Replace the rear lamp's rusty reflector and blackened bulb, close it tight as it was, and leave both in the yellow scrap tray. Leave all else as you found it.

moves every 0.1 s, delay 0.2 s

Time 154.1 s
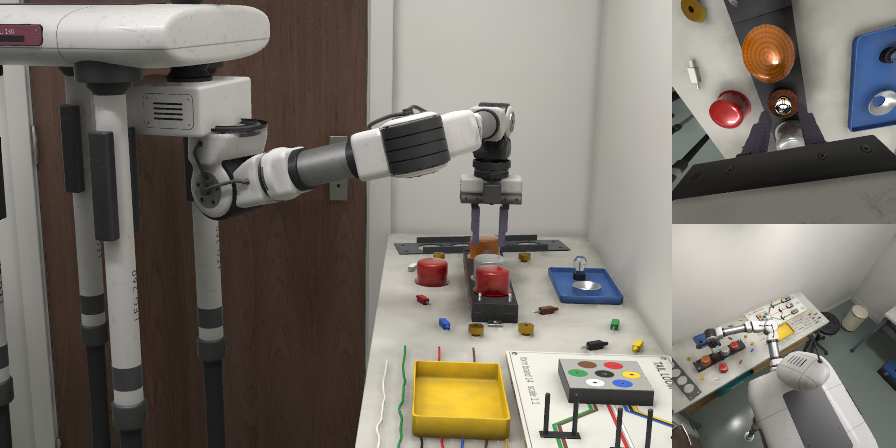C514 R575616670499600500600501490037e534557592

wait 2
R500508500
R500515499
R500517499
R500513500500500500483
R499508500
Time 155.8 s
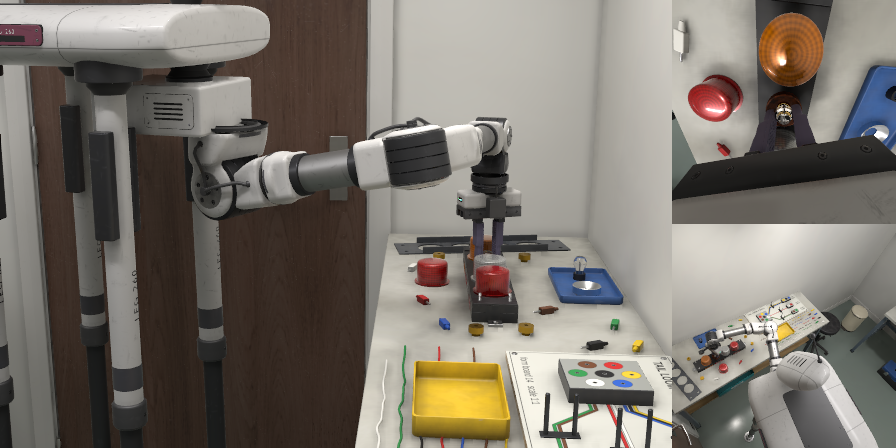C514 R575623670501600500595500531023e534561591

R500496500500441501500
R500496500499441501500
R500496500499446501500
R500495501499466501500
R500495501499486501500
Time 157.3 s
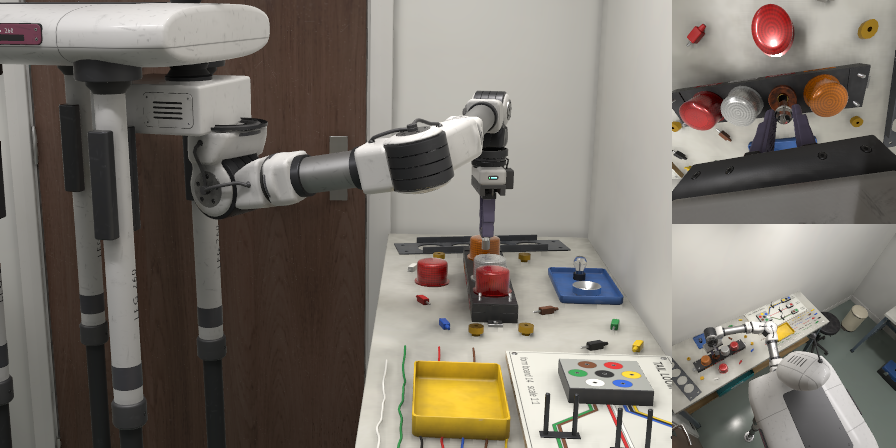C514 R573610672501600499501501600023e535562592

R464502538
R466513535501500500500
R477526523
R488535512
R496539504
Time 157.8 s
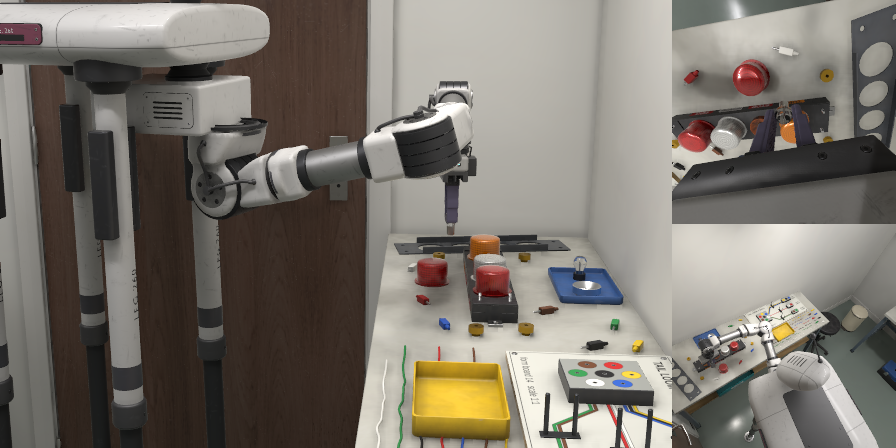C514 R558609688501600499501501600023e539559601

R499538501
R500529499
R500519499
R500509500
hold
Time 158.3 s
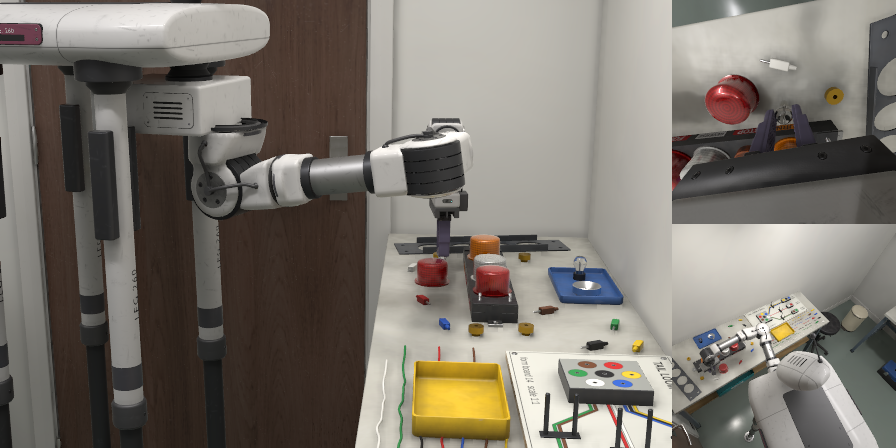C514 R556627689500600500501500600023e541567602

hold
R500500500
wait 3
R500500500500500500510
R500500500500500500505
hold
hold
R500494500500502500504
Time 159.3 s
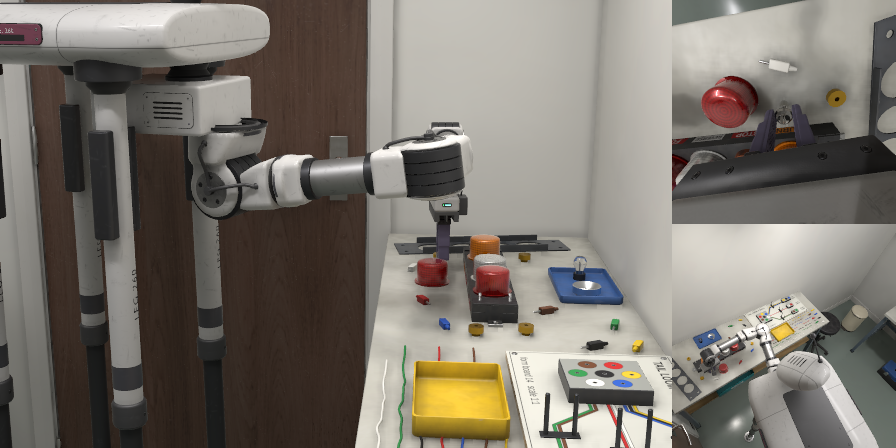C514 R556628690500600500501500600023e541568602

R501480500500507500500
R503468498500512500500
R508467493500518500500
R513474486500526500525
R518484482500541500500
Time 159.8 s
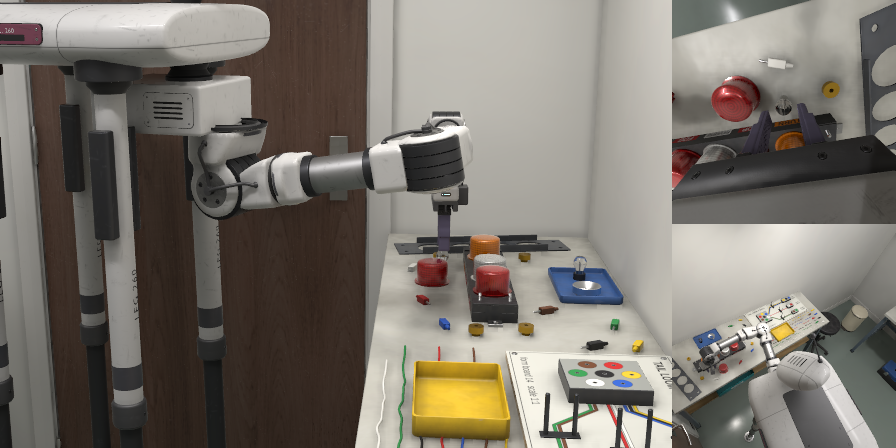C514 R556621689500600500510500600037e541564602

R521491479500552500500
R524497476500557499500
R524500475500558499500
R522503477500557499500
R518509481500551499500
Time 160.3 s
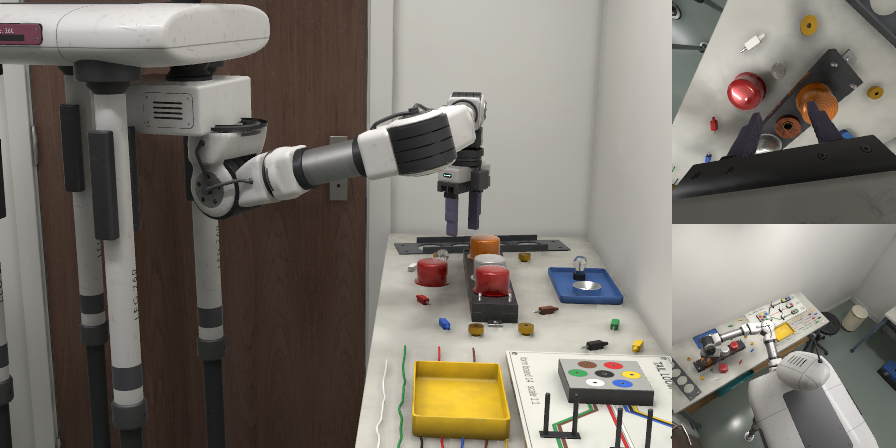C514 R565613680500600500574500567062e536556596

R515520484500537499500
R511527488500522500500
R506529494500512500500
R502524499500507500485
R499514500
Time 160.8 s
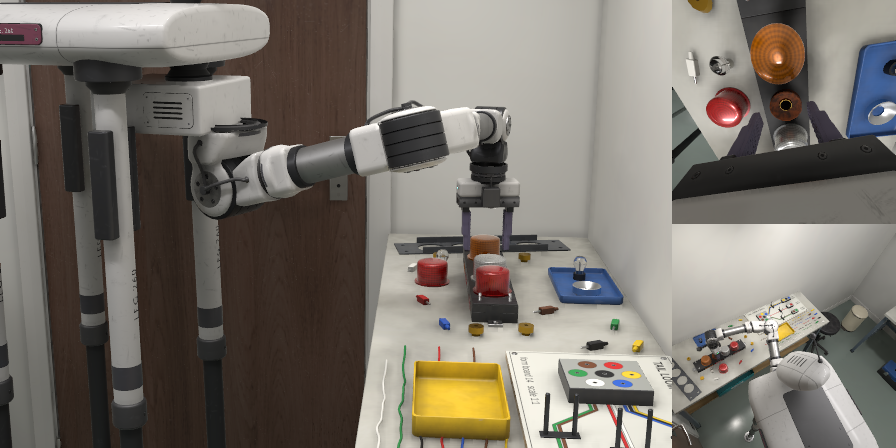C514 R574620670500600500600500497062e533555592

hold
R500500500
hold
hold
hold
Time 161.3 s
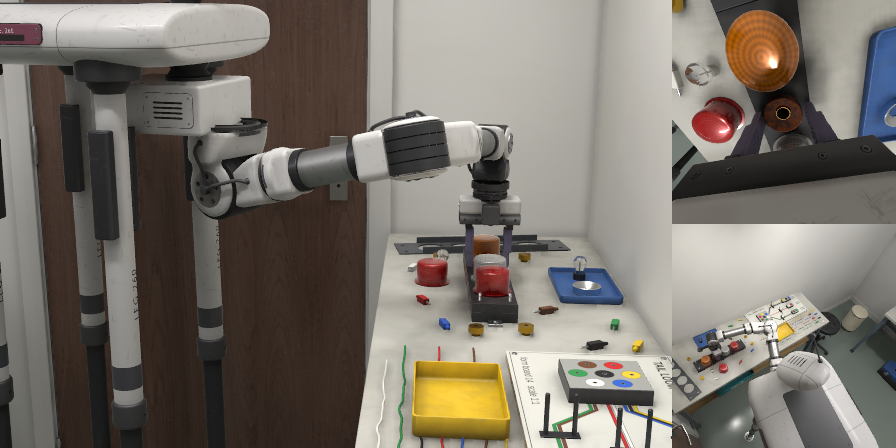C514 R575626670500600500600500491051e534558592

R500500500500501500495
hold
hold
R500483500
R500467500
R499461496
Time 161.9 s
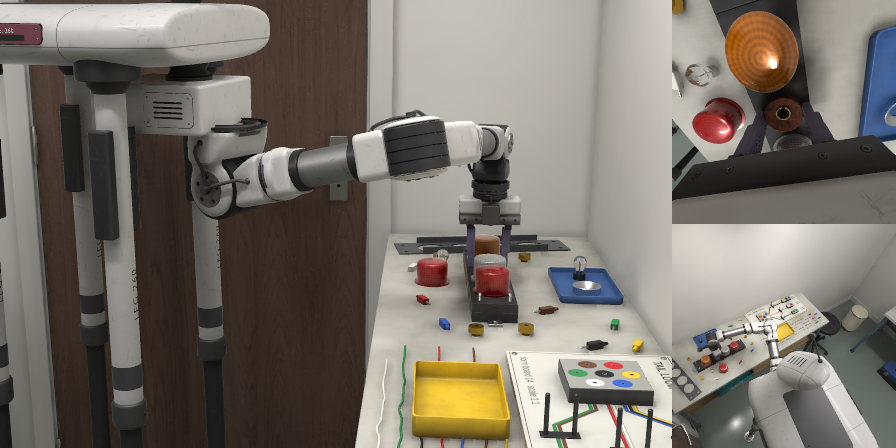C514 R575626670500600500599500490050e534558592

R498467489
R495477473
R491487458
R489495448
R488501445
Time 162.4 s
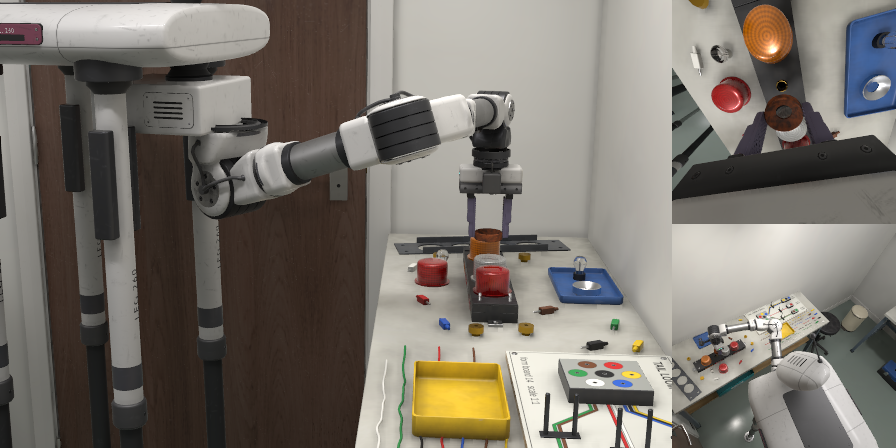C514 R573610663500600500600500490050e529551588

R488504444
R488504444
R488504444
R487504445
R487505445
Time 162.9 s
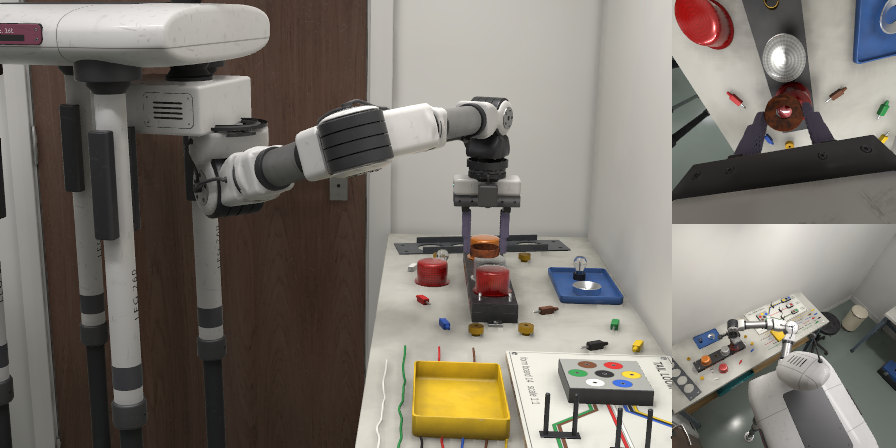C514 R567611635500600500600500490050e511552569

R488504444
R488504444
R488504444
R487505444
R487505444
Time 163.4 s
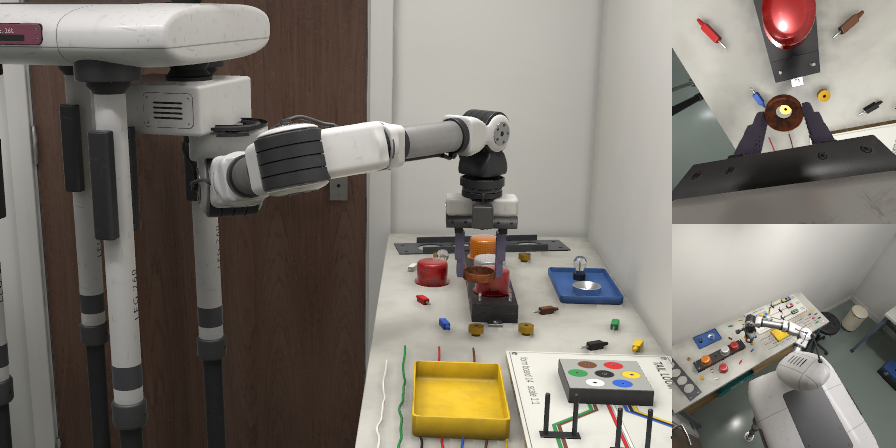C514 R560613606501600500600499490050e490556555

R488504444500500501500
R488504445
R488504445
R487505445
R487504444
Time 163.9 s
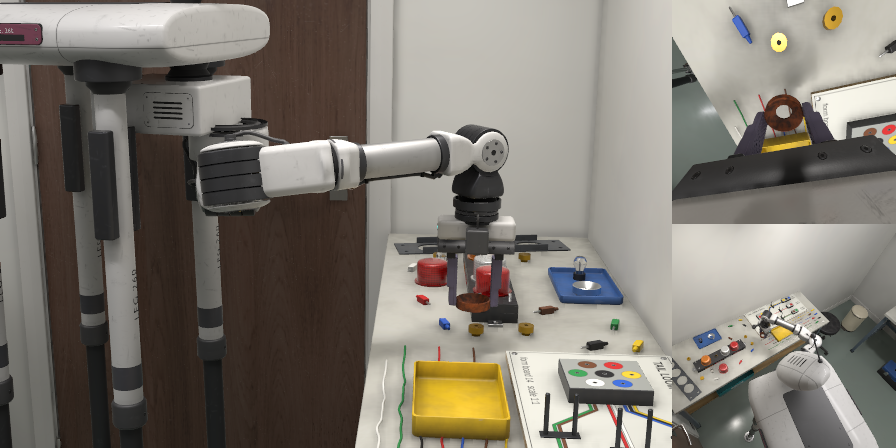C514 R554615578500600500600500490050e471561549

R488504445
R488506446
R488509448
R490513458
R494515472
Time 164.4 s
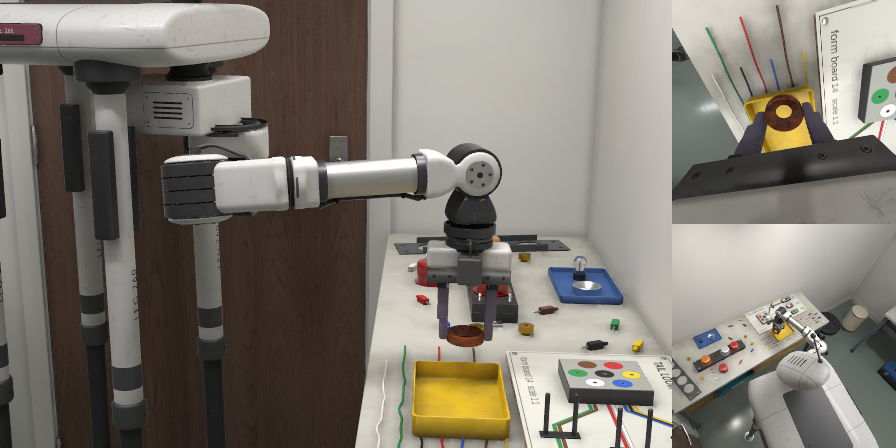C514 R547618550500600500600500490050e459564548

R497511487
R499504495
hold
hold
R501510501
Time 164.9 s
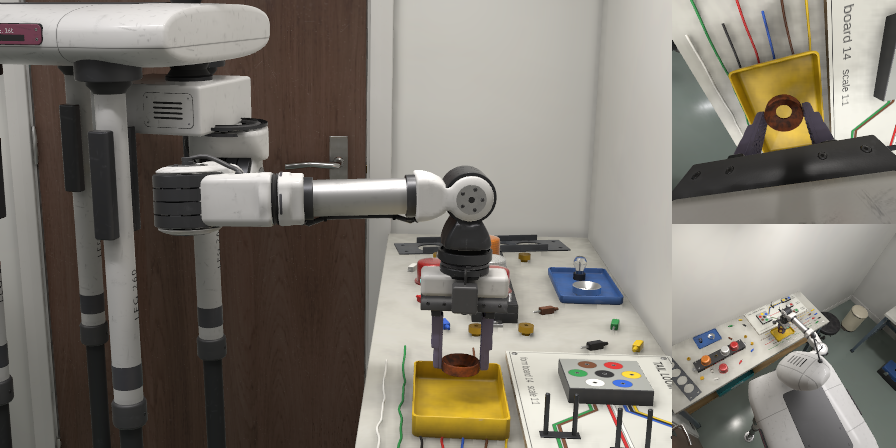C514 R545622539500600500600500490050e456568547

R500520501
R500522501
R500518500
R500513500
R500511500
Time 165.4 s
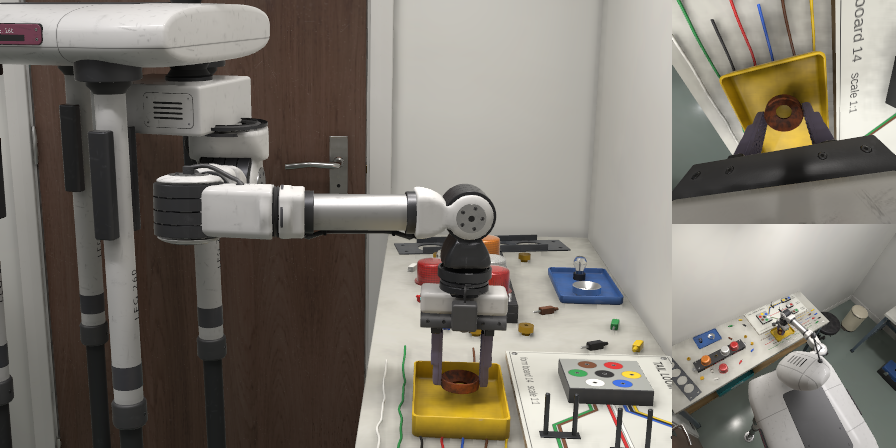C514 R545629539500600500600500490050e456571547

R500506500
hold
hold
R500501500501500501510
R500501500501500501505
hold
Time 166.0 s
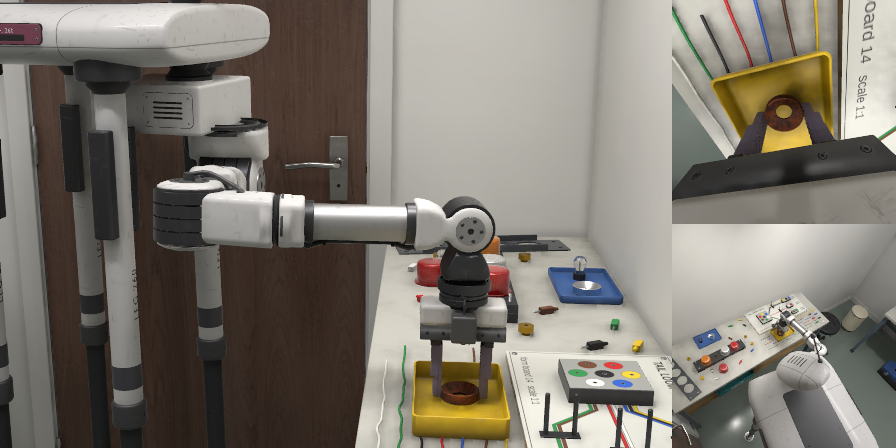C514 R545633539500600500599500490050e456573547

R500501500
hold
hold
R500491500500497500507
R501477500500492500500
R504469506500488500500
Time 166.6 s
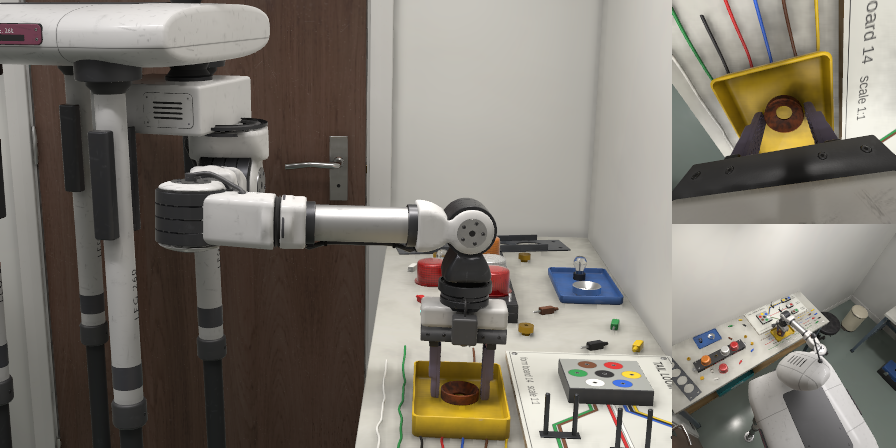C514 R545633539500600501600500490055e456573547

R511472517500486500500
R519481531500484500500
R527490542500482500500
R531497548500482500500
R532502551501483500500
